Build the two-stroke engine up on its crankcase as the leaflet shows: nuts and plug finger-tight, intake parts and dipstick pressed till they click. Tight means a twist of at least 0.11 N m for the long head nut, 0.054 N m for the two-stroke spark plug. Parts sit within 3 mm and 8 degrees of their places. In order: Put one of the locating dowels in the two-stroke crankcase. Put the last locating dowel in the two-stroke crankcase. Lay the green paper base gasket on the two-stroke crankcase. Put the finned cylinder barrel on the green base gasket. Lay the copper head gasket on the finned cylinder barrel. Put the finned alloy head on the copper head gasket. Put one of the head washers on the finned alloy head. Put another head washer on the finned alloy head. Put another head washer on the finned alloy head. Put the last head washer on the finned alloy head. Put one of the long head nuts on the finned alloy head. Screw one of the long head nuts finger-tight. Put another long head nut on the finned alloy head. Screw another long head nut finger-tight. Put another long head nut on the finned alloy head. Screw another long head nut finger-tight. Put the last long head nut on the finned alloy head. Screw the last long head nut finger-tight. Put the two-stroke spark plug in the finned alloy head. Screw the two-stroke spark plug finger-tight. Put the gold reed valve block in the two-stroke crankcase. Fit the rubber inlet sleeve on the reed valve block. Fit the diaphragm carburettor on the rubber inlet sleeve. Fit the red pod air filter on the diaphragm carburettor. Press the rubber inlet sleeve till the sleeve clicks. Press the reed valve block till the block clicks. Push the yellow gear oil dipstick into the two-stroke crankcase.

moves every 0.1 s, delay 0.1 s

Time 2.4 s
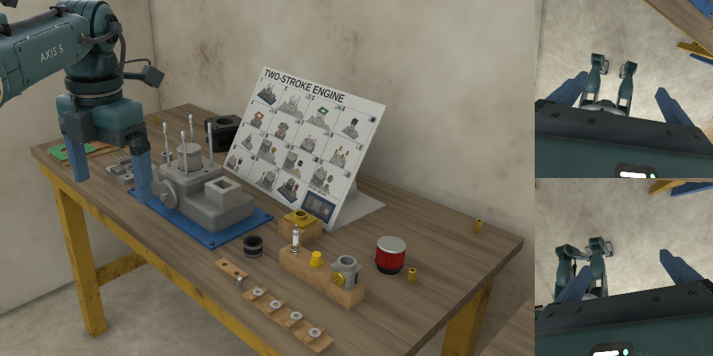C528 R444589400501600499586499449110e426540328 L377573462500600499586500449110e317551492

hold
R500498500 L500498500
R500493500e500493500 L500493500e500493500
R500486500e500485500 L500486500e500486500
R500480500e500480500 L500480500e500480500
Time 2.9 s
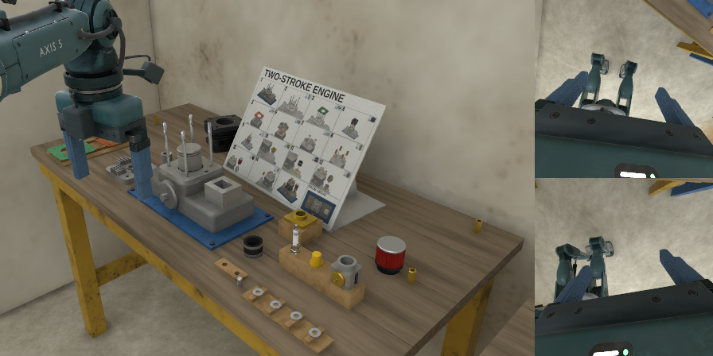C528 R444586400501600499586499449110e426537328 L377569463500600499586500449110e317548492

R500476500e500478500 L500476500e500478499
R500474500e499477500 L500474500e500476498
R500477500e499478500 L500477500e500478499
R500480500e500480500 L500480500e500480500
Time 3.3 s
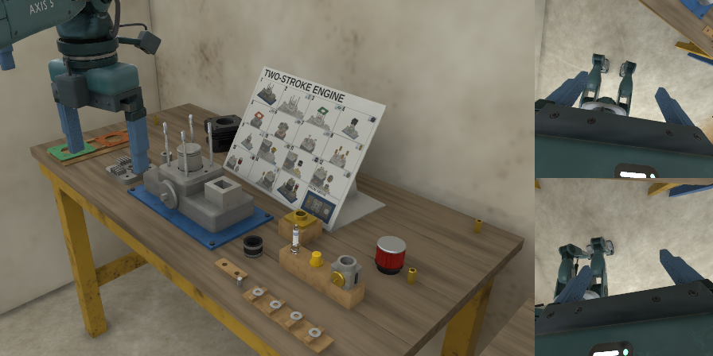C528 R443575400501600499586499449110e425527328 L377559463500600499586500449110e317538491

R500480500e501480500 L500480500e500480500
R500480500e500480500 L500480500e500480500
R500480500e500480500 L500480500e500480500
R500480500e500480500 L500480500e500480500
